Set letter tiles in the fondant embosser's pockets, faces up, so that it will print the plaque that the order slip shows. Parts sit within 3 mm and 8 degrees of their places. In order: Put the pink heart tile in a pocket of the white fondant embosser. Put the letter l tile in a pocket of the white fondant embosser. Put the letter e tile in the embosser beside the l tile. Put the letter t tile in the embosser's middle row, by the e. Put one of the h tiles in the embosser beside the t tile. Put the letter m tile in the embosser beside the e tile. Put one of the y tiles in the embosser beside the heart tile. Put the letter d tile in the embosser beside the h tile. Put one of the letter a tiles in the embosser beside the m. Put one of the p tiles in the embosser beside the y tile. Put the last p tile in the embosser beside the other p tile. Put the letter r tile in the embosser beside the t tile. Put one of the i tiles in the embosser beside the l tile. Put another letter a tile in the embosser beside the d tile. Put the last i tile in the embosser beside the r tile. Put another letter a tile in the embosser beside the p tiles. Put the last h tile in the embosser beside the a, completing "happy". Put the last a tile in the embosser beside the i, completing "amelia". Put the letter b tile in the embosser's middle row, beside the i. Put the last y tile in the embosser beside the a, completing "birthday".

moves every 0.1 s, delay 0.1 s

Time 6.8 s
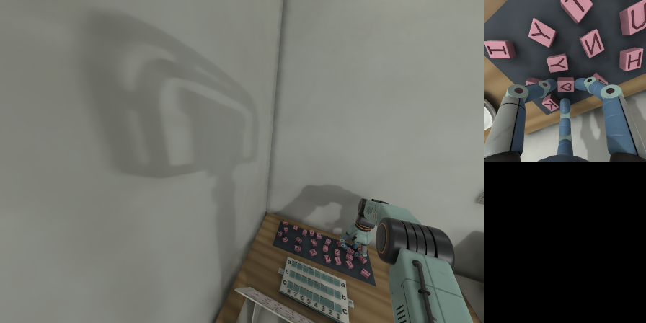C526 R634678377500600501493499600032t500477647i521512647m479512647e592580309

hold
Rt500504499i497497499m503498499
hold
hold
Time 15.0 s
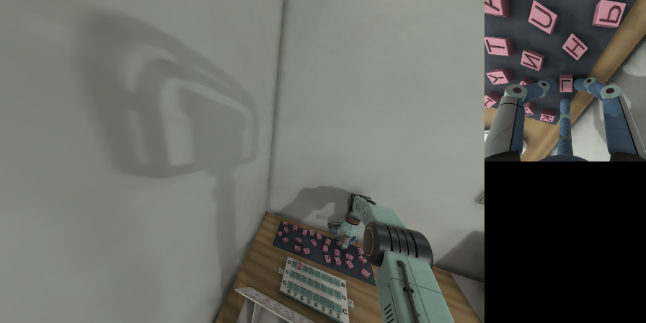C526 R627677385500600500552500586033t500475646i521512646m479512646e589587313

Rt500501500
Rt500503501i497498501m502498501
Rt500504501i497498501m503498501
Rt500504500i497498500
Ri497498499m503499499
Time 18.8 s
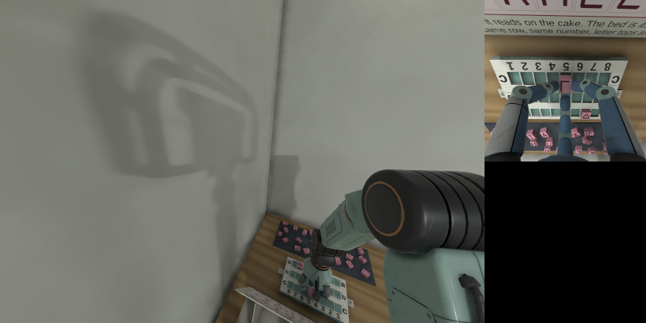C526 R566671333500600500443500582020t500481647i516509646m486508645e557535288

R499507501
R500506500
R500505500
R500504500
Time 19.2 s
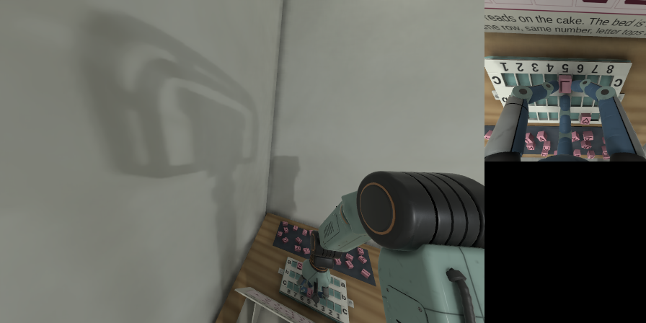C526 R566674333500600500442500582020t500481647i516509646m486508645e557537291

R500504500
hold
hold
hold
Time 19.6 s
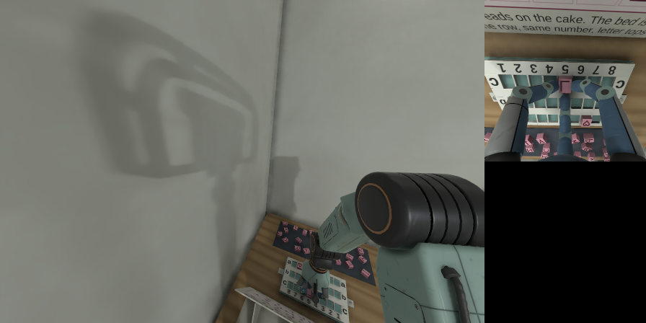C526 R566675334500600500442500582020t500481647i516509646m486508645e557538292

Rt500501499i499498499
Rt500499500i500499500
Rt500498500i502501500m498501500
Rt500496500i504502500m497502500
Rt500497500m497502500
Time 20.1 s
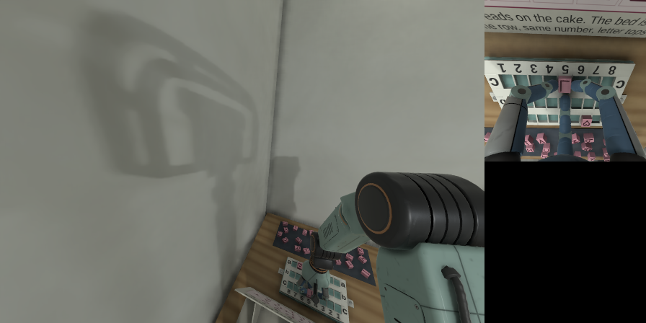C526 R566675334500600500442500582022t500479647i517510646m485508645e557538292

Rm497502500
Rm497502501
Ri501501500
Rm498501501
R501500499m498501501
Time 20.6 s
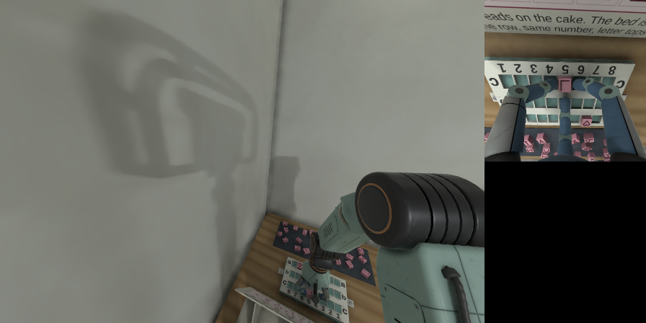C526 R566675333500600500442500582030t500476647i520512646m481511646e557538292

R501498499
R500495500
R500491500
R500488500
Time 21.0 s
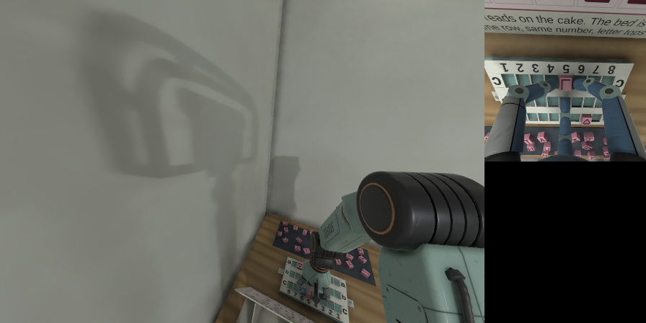C526 R566674333500600500442500582031t500476647i520512647m480512646e557537291

R499487504500497499500
R497490511500493500500
R493493524500486500500
R490496538500477500500
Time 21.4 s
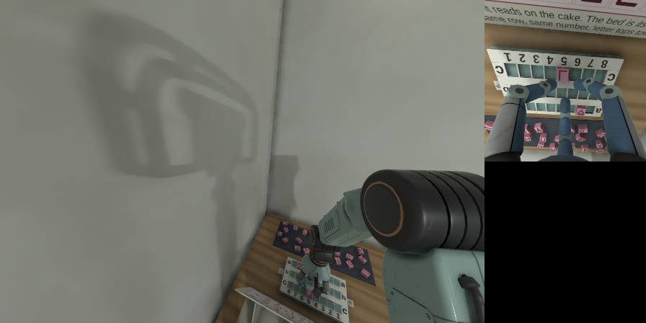C526 R565669337500600500436500577031t500476647i520512647m480512646e557535288

R487498550500469500500
R485500558500463500500
R484501562500460500500
R484501564500459500500
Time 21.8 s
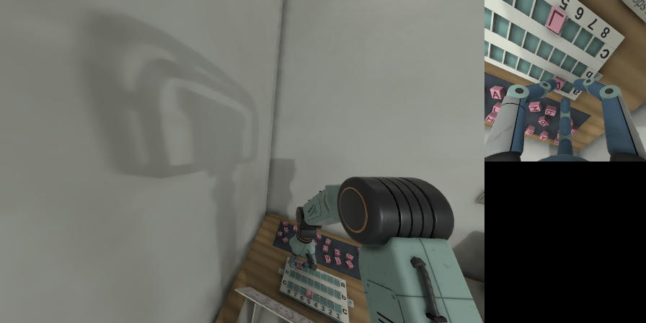C526 R559668359500600500408501538031t500476647i520512647m480512646e554543297

R484501562501460500500
R484502561501460501500
R485505558501462501500
R487510552501466500500
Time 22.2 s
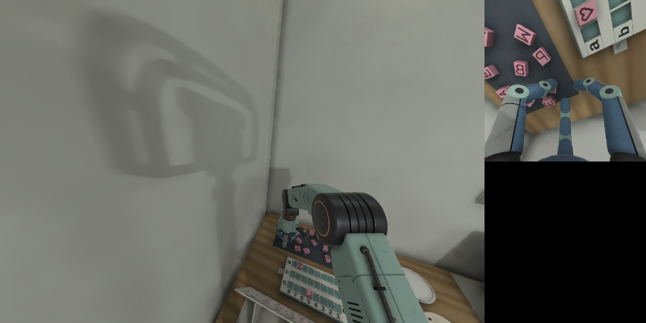C526 R553669386500600499402500479031t500476647i520512647m480512646e551560310

R490512540501473500500
R494511526501482500500
R497507514502490500500
R499503505
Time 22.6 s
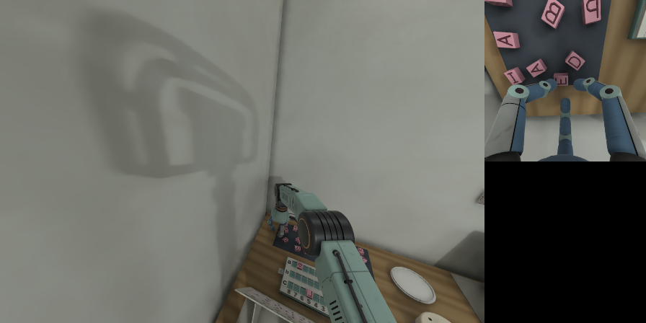C526 R549673401500600499416500446031t500476647i520512647m480512646e549581319

hold
hold
R500505502t500497500i503502500m497502500
R500509503
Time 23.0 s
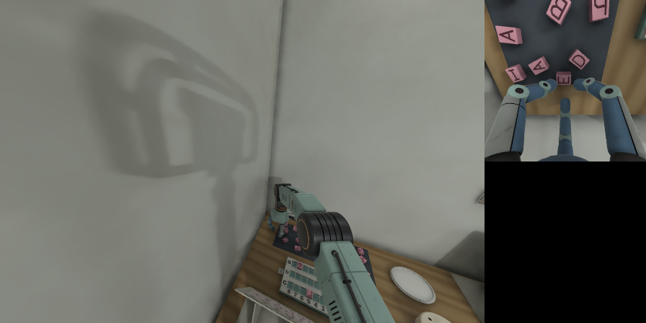C526 R549673402500600500417501445032t500476647i521512647m480512646e549583320

R500512502500499500500t500497500
R501510501
R501507500m499500500
R500502500
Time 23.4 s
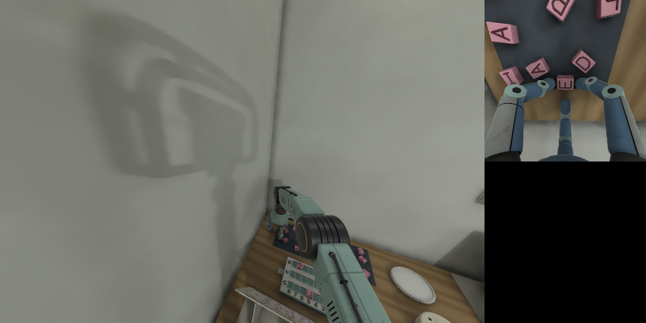C526 R549678403500600500417500444038t500473647i523514647m477514646e549586321

hold
hold
Rt500505500i496497500m504498500
hold
Rt500505500i496497500m504498500
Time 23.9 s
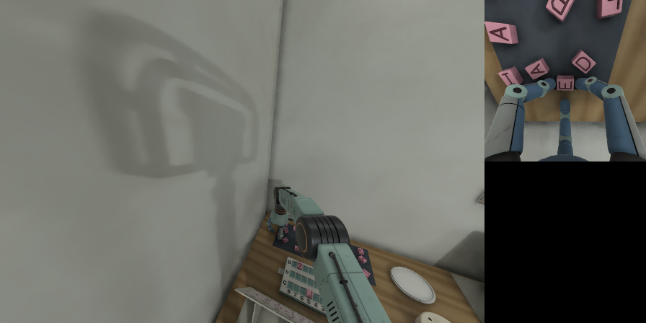C526 R549678403500600500417501444034t500475647i522513647m478513647e549587321

Rt500503499i496498499m504498499
hold
Rt500503499i496497499m503498499
hold
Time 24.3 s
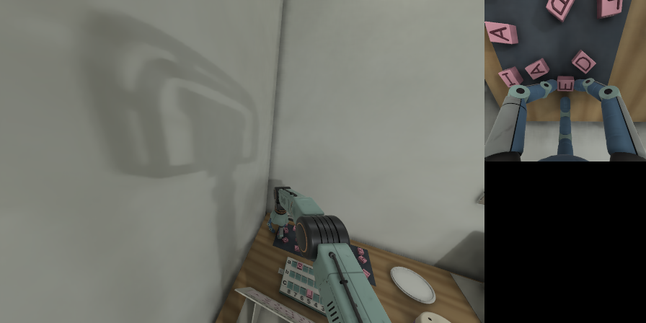C526 R549678403500600500417501444028t500478646i519512647m482511646e549587321

hold
Rt500503499
R500497500
R500493500
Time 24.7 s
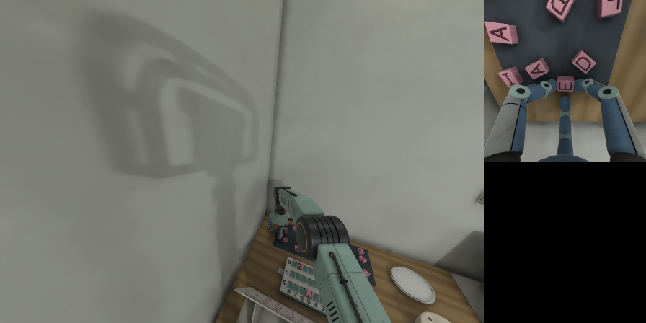C526 R549678403500600500417501444026t500478647i519512647m483510645e549587321

R500488500
R500484500500501500500
R501482498500503500500
R502481495499507500500i498496498
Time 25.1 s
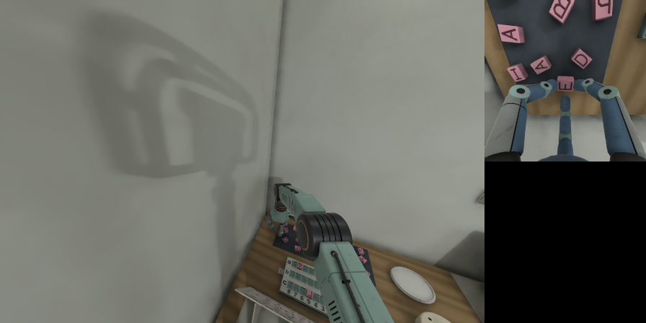C526 R549672403500600501416501445026t500478647i519512647m484509645e549584320

R504485490499513501500
R505491486500519501500
R508496481500527500500
R510498476500534500500
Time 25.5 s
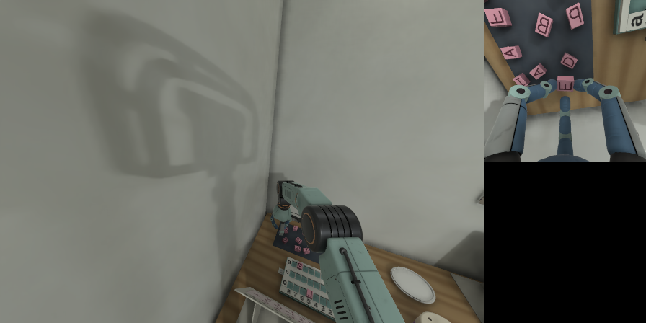C526 R551667398500600500406500465026t500478647i519511646m484509645e550575317

R512499470500541500500
R513499466499545500500
R515499463499547500500
R516500462499548500500
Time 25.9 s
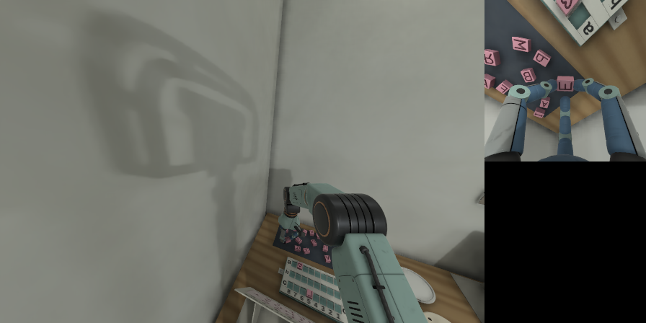C526 R556667384500600500404500527026t500478647i519511646m483509645e552561311

R515500462499549500500
R515500461499549500500
R515499459500548500500
R514499459500548500500
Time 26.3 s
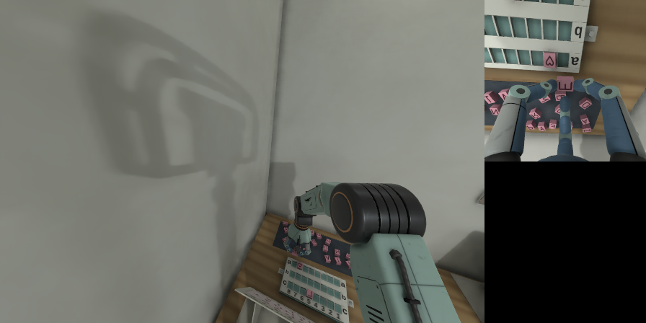C526 R563667367500600500446500584026t500478647i519511646m483509645e555549303

R513499459499548500500
R513500457499549500500
R512500457499548500500
R511500457499547500500
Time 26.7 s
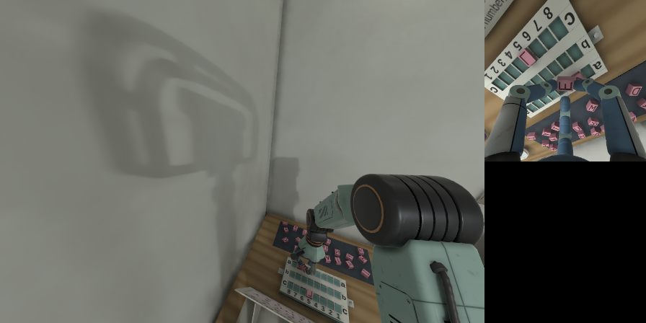C526 R568667349500600501516499599026t500478647i519511646m483509645e558540294

R509500462499543500500
R508502466499538500500
R506506473500530500500
R504509479500523500500
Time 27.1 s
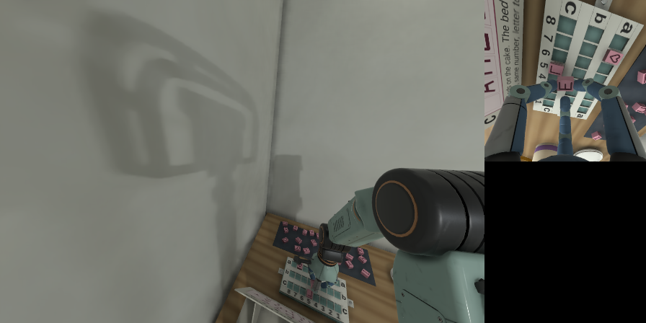C526 R572668333500600500569500572026t500478647i519511646m483509645e559534286

R503509486499516500500
R502506492499510500500
R501503496
hold
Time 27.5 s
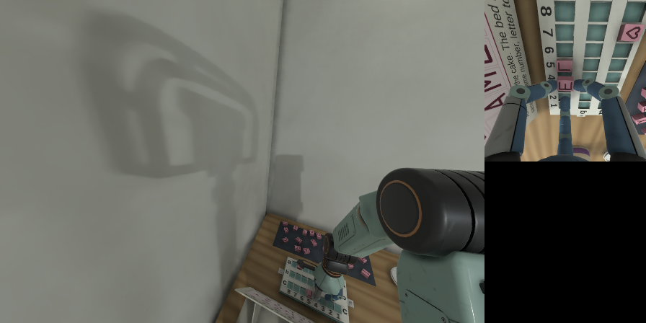C526 R573671327500600500583500556026t500478647i519511646m483509645e560533286

hold
hold
R500503500500499500500
R499506500499498500500
R499507500
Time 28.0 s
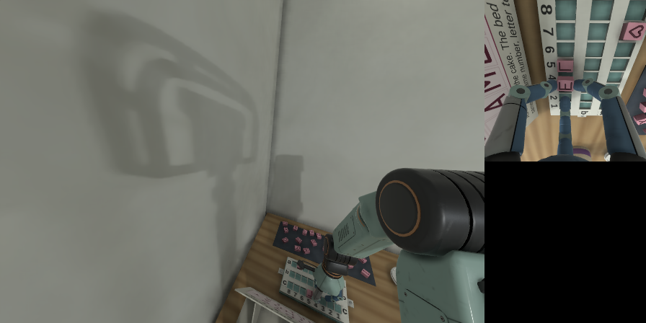C526 R573672327500600499583500556026t500478647i519511646m483509645e560534286

R500506500
R500505500
R500505500
R500505500
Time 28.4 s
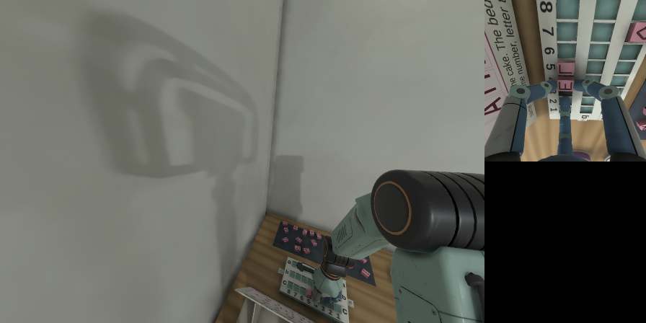C526 R572674327500600499582501557026t500478647i519511646m483509645e561535288

R500504500
hold
hold
Ri499497500
